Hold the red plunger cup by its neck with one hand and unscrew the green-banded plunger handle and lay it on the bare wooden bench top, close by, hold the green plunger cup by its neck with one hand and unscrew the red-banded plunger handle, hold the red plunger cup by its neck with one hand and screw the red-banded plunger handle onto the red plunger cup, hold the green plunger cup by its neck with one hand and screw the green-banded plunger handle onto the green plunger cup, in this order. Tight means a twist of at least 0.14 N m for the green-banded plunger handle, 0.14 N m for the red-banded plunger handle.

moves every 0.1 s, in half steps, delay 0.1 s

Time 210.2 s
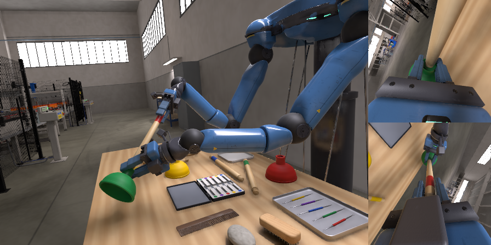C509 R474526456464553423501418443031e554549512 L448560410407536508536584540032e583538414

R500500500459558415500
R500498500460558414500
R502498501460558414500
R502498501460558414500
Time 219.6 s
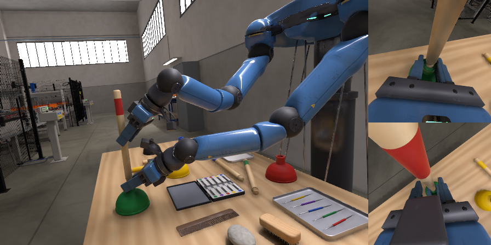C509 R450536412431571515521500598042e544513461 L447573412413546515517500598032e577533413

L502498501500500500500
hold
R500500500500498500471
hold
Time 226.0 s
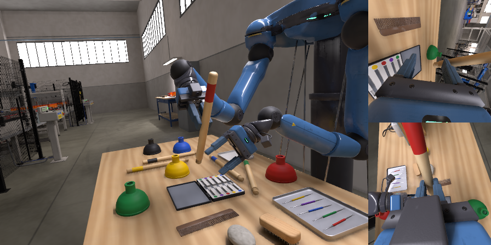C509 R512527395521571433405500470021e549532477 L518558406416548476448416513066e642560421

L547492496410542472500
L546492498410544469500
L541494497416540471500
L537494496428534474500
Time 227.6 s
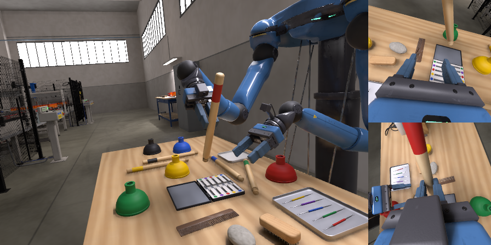C509 R519527401520571432404501472021e556532481 L542556410418548468463500593066e662559423

B445501488
B440501487
B436501487
B434501486
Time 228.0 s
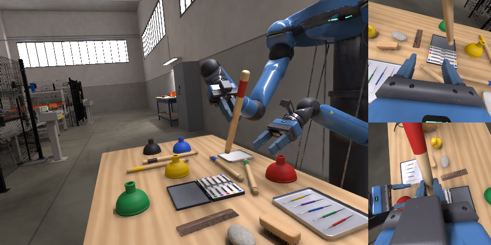C509 R540527415518571432403500475021e578532493 L563555423417547471467500594066e682559431

B434501486
B436501486
L498500499 B439500487
B445500488
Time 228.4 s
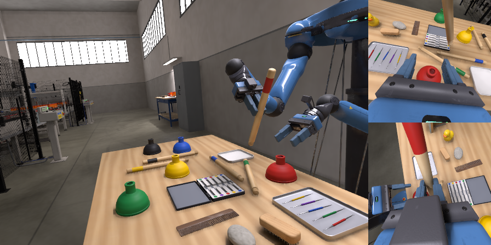C509 R568526432514571431402500480021e612532510 L591555439416547475471500596066e713559442

B452501490
B460501491
B468500493
B478500496
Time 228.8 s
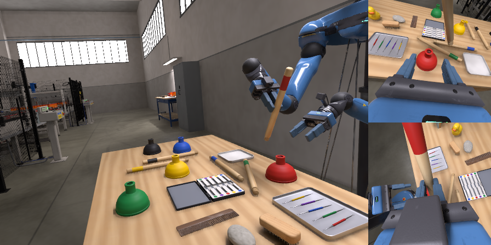C509 R582526441512571430402500483021e627532516 L605555447415547477474500596066e726559446

R496502500 B489500498
hold
hold
hold
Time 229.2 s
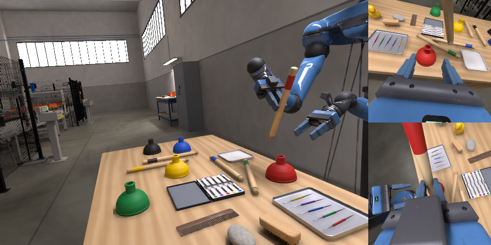C509 R586526443512571430401500483021e633532519 L609555449415547477474500597066e731559448

hold
hold
R499496497 L479510493
R492496494 L449524485
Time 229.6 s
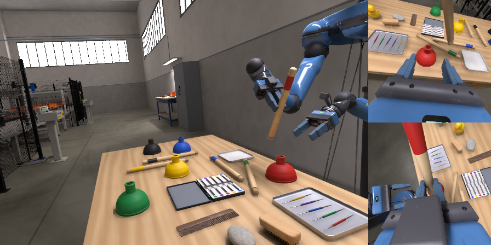C509 R586526442512571430401500483021e632532518 L607556448415547477474500597066e729559449

R489498494 L438528481
R492500498 L444526482
L467514490
L492502498
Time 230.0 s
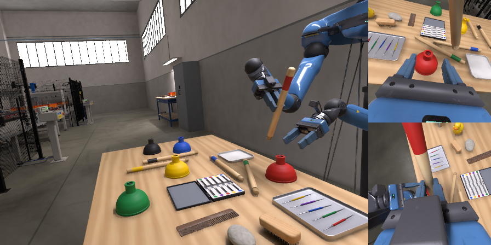C509 R584526441512571430401500483021e631531518 L596561444415547477474500597066e722560450

L502498501
hold
hold
hold
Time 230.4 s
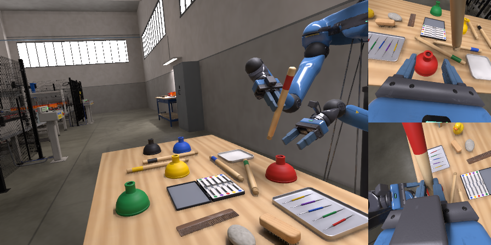C509 R584526441512571430401500483021e631531518 L595561444415547477474500597066e721560450

hold
hold
L502500501
hold
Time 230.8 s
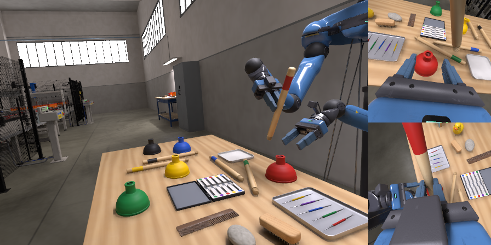C509 R584526441512571430401500483021e631531518 L595561444415547477474500597066e720560450

hold
hold
R501498498494490499500
R502498496486480497500
R501500498479472493500
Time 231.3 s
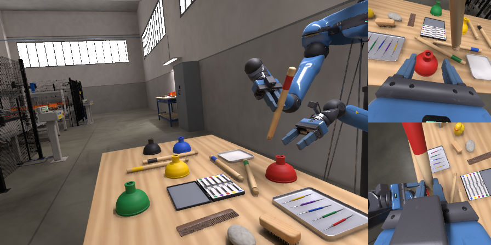C509 R584526441516569429402500478021e630531519 L595561444415547477474500597066e721560450

R501500498475466492500
R501498498472466488500
R502496496472466485500
R503496499472468485500
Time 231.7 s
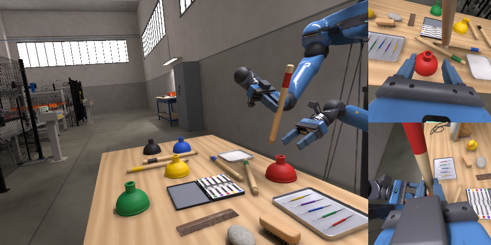C509 R584526441536555424410500457021e626528520 L595561445415547477474500597066e721560450

R503496499472472484500
R500496500478480486500
R500498500485486490500
R502498501492492494500
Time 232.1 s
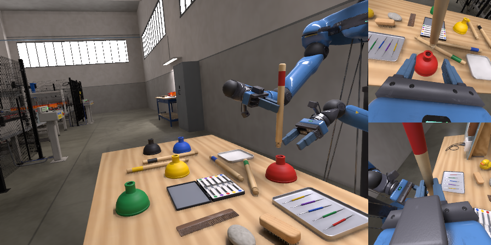C509 R585526440557534425421500439021e621521520 L595561444415547477474500597066e721560450

hold
R500500500
hold
hold
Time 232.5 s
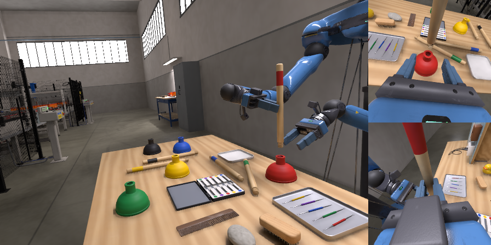C509 R585526440561529426423500436021e619519520 L595561444415547477474500597066e721560450

R502514501 L485510494499502502500
R504530502 L467520485498504504478
R504534502 L453528482501504503500
R502530501 L446530483501504503500
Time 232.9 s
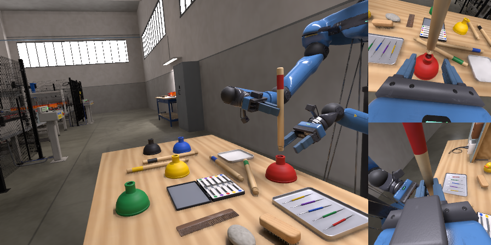C509 R585530440561529426423500436021e620520520 L591564442414546478476500597066e719560451

R500522500 L450524488
R500516500 L464518491
R500510500 L484510496
R500508500
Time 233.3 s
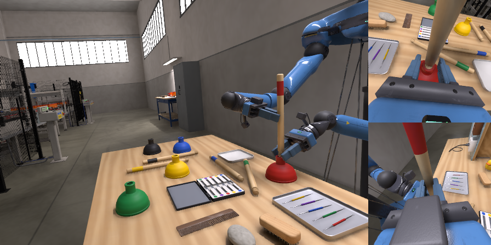C509 R585534441561529426423500436021e620521520 L581570440413545480477500597044e710560451

hold
R501510498
L498500499
hold
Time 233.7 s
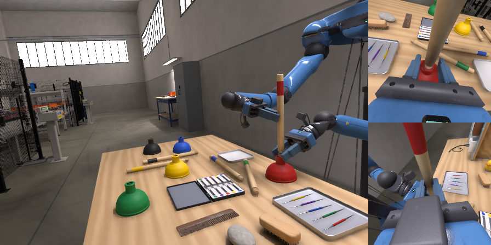C509 R585534441561529426423499436021e620521520 L581570440413545480477500597044e710560451

L498500499
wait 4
L497502496
hold
hold
hold
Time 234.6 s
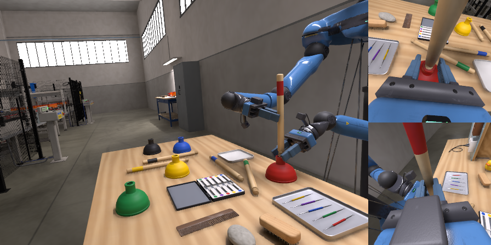C509 R585534441561529426423499436021e620521520 L581570440413545480477500597044e710560451

L498500499500500500460
L498500499500500500460
L498500499500500500460
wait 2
L500502500500500500468
hold
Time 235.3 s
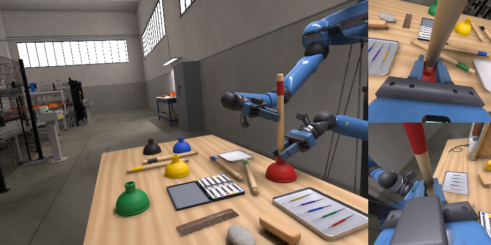C509 R585534440561529426423499436021e620521520 L581570440413545480477500597029e710560451

hold
R500510500502510501500
R500510500502526501500
R501510498502544501500
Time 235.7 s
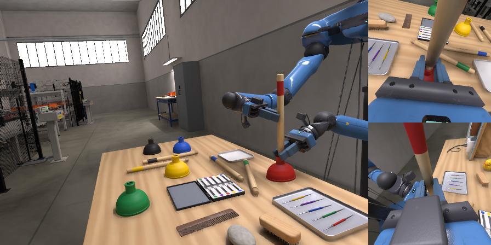C509 R585534440557529423419499441021e621523521 L581570440413545480478500597025e710560451

R501510498503554499500
R503510499503560499500
R503510499501564498500
R503508499502566496500
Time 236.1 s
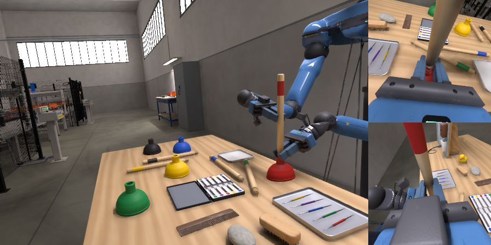C509 R585534440520529406402498479021e637541529 L581570440412544480478500597023e710560451

R500506500503568495500
R502504501503564495500
R502500501500554496500
R502498501500540496500
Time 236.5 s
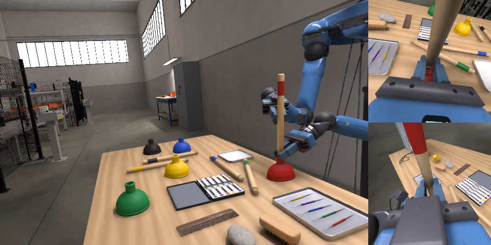C509 R584534440470529409405498531021e660554535 L581570440413544480478500597022e710560451

R502496501499520497500
hold
hold
L497502501501500498520
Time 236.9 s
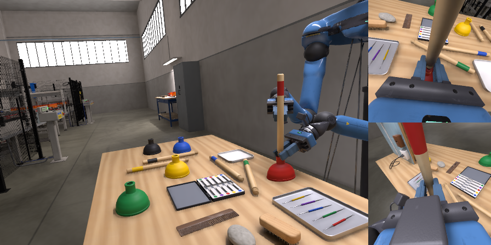C509 R584534440462529412408499540021e662555535 L581570440413545480477500597022e710560451

hold
hold
hold
hold
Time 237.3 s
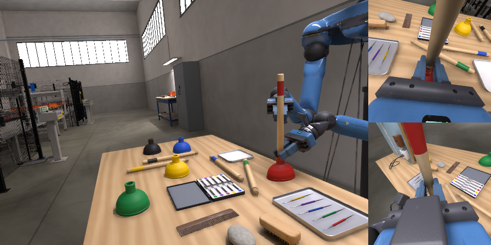C509 R585534440462529412408499540021e662554535 L581570440413545480477500597027e710560451

L500498500
hold
R502504501 L500496500
R502508501 L500494500
R500506500
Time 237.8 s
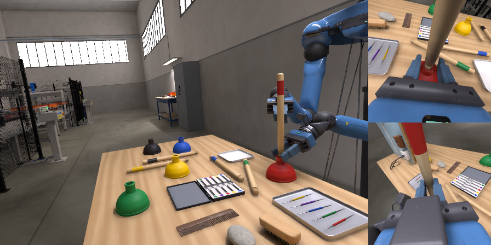C509 R585534440462529412408500539021e662555535 L581570440413545480477500597042e710560451

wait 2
L500500500500500500460
L500500500500500500460
L500500500500500500460
hold
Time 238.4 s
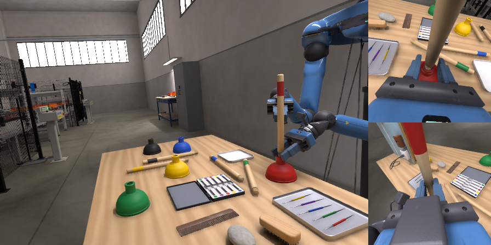C509 R585535440462529412408499539021e663555535 L581569440413545480477500597042e710560451

L501500498500500500464
hold
hold
hold
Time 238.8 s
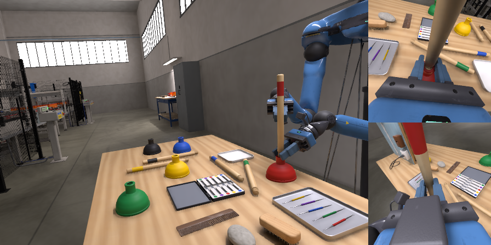C509 R585535440462529412408499540021e663555535 L581569440413545480477500597028e710560451

R501504498 L500500500
hold
hold
hold
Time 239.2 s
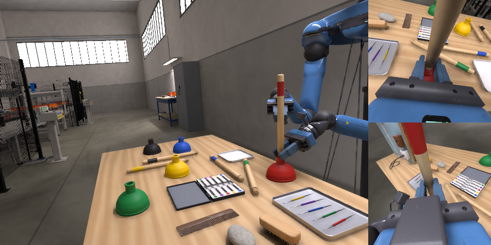C509 R585535440462529412408499540021e663555535 L581569440413545480478500597027e710560451

hold
hold
hold
hold
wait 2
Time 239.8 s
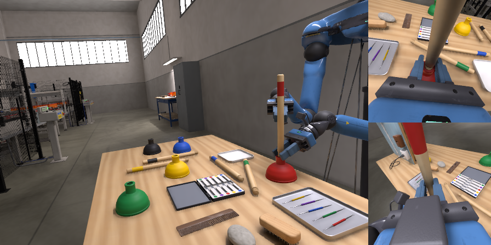C509 R585535440462529412408499540021e663555535 L581569440413545480478500598031e710560451

L502498501
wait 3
R502502501501500498521
hold
hold
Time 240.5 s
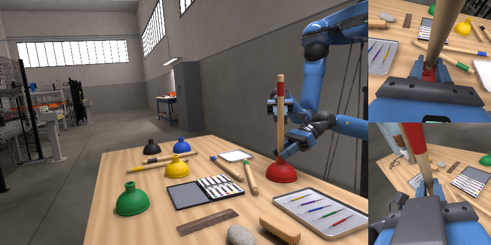C509 R585535440462529412408499540021e663555535 L581569440413545480477500597031e710560451

hold
hold
hold
R500488500497496501500 L500494500497500501500
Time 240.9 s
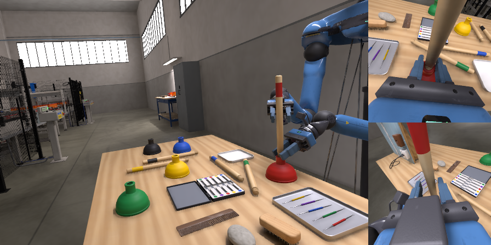C509 R585535440462530412408500540042e663555535 L581569440413545480477500597031e710560451

R500466504495486502500 L500480500495500502500
R502444517489478503500 L498468499487500503500
R508422538476472508500 L496466500475500505500
R511416562467470512500 L494470499461500509500
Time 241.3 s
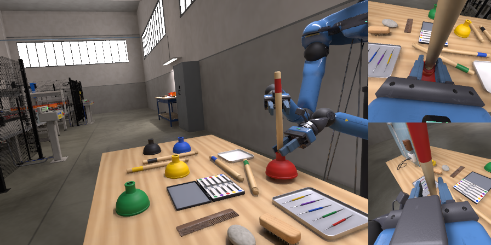C509 R585526442472523407404500528042e659554535 L580565439413543477477507597031e709560451

R513428588468468515500 L492474498451502513500
R518450604476468519500 L493478496445502514500
R522476615492470528500 L493480496443500515500
R523504613511476535500 L492482498441500514500
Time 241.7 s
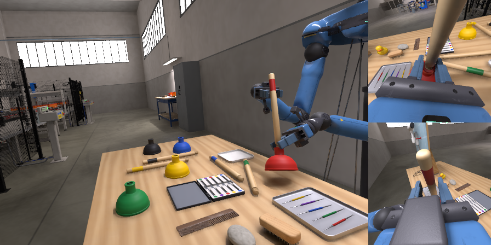C509 R588513463494501400401490506042e656554543 L579559439409523465476541588031e710560451

R520534605531486541500 L492482498439502514500
R515556589541500543500 L494482499443502514500
R511562571543512543500 L496484500451502513500
R508558554542518537500 L496484500459500510500
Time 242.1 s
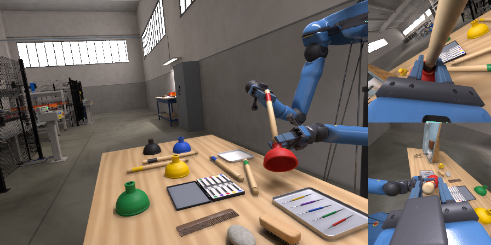C509 R592521484496523403408461494042e657555550 L577556439408496461471572563031e710560452

R505548539535518529500 L498488499469500509500
R503534524525510535500 L498492499479502505500
R502518510522486563500
R501504503524464584500
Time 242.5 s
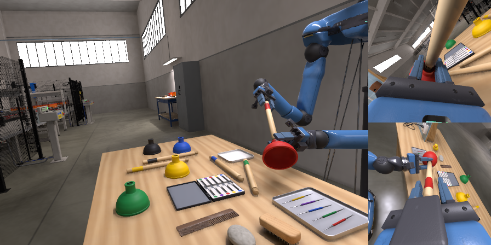C509 R593530492478541411423437490042e666557552 L576554439408484464467582547031e710560451

R499500502524456593500
R500500500524456593500
R500500500524456593500
R500498500523456595490 L502498501499500502500
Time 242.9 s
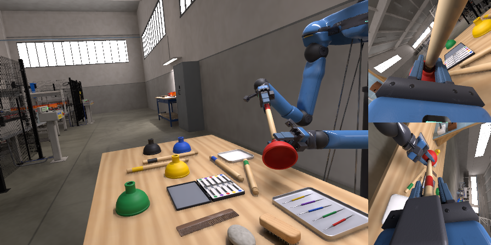C509 R593530492478542412499409458042e666558552 L576554439408484464467582547031e710560451

R502498501523456595500
R502500501519464577460
R500500500510480541467
hold
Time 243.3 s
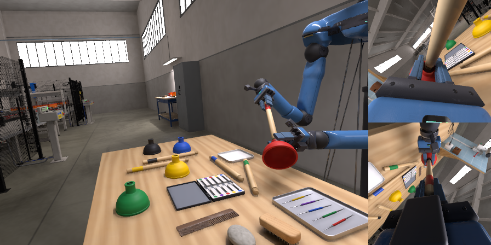C509 R593530492478541412553429454022e667558552 L576554439408483464467582547031e710560451

hold
hold
hold
hold
R501498498489520460500
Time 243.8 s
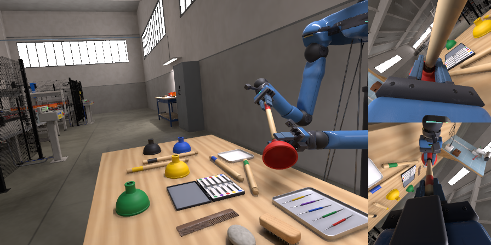C509 R593530492478542412555431453021e666558552 L576554439408483464467582547031e710560451

R501498498477538418500
R501500498474546403500
R500500500474546401500
R500498500474546401500
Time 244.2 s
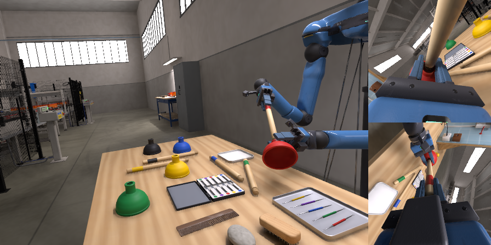C509 R593530492478541412504410457021e667558552 L576554439408483465467582547031e710560451

R501498498475546404500
R501498498476546402500 L500498500
R500500500474546401500
R500500500474546401500
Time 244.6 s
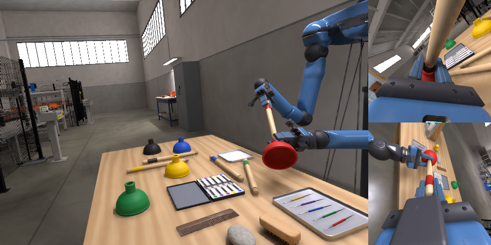C509 R593530491477541412423437490021e667558552 L576554439408483465467582548031e710560451

R500500500474544401500
R501500498474544401500 L500498500497498501500
R503500499474544401500
R503498499476544402500
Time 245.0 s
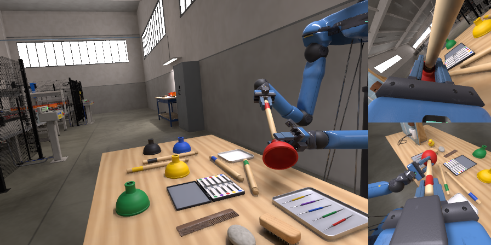C509 R593531491477541412404508528021e667558552 L576554439408483464467582547031e709560452

R503498499474544401500
R501500498474544401500
R501500498474544401500
R501498498474544401500
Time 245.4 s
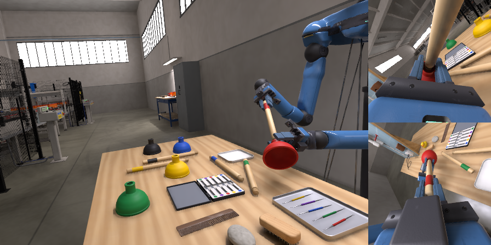C509 R593531491477541412451573547021e667558551 L576554439408483464466582546031e709560452

R503498499474544401500
R503500499474544401500 L500498500500502500500
R500500500473544400500
R500500500473544400500
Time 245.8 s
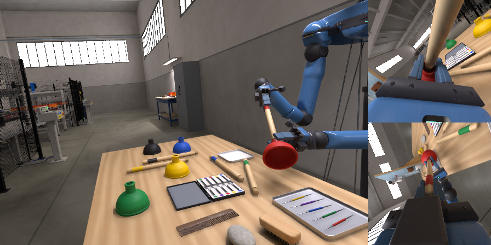C509 R593530491477542412520590538021e667558551 L576554439408483464467582546031e709560451

R500500500474544401500
R503500499474544401500
R503500499474546401500 L502498501504500500500
R503498499476544402500
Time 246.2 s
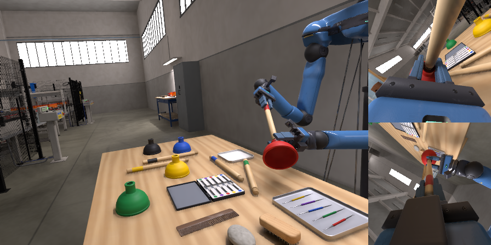C509 R593531491477541412585552503021e667558551 L576554439408483464467583546031e710560451

R500498500474544401500
R500500500474546401500
R501500498475542408510
R501500498485526443500
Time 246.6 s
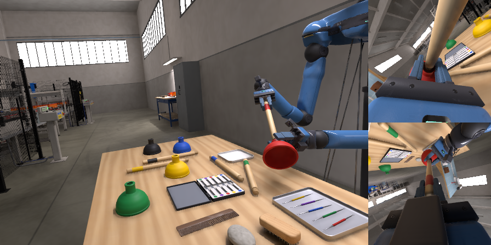C509 R593531491477541412592479467021e667558551 L576554439408484464467582547031e710560451

L500500500
R503500499499500497500
hold
hold
